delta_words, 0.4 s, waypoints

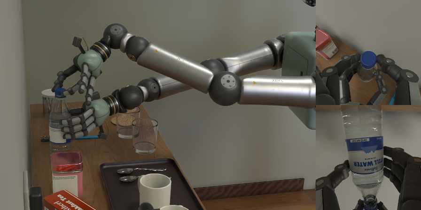R -258 588 1401, -81 19 -55, 56 -1 -83, 52, tips 0 -38 144, 23 31 146, 0 31 146, -23 31 146. L -255 483 1406, -61 55 -57, -68 1 73, 27, tips 0 24 145, 23 -102 129, 0 -21 146, -23 -100 132. Camera 700, 1 35 94, 100 -3 0

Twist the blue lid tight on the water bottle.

R right 0 tipaway 0 close 15t500521495i500489497m500489498r500489498 L right 2 down 1 near 2 cw 20 close 18t500472487i500510508m500538479r500509507
